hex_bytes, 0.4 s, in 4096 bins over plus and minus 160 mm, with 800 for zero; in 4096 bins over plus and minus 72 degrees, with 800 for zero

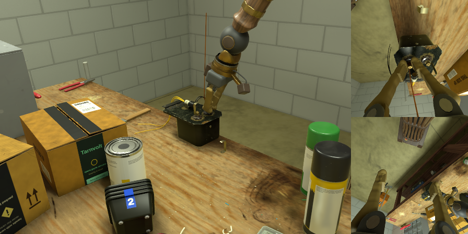R 368 89 1035, 0 100 0, -37 0 -93, 100. L 79 364 851, -28 94 22, -61 0 -80, 9. Camera 468, -3 42 91, 100 6 0

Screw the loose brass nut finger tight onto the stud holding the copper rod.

8008008008008008000007FE8327FB90E7FAAACEB6
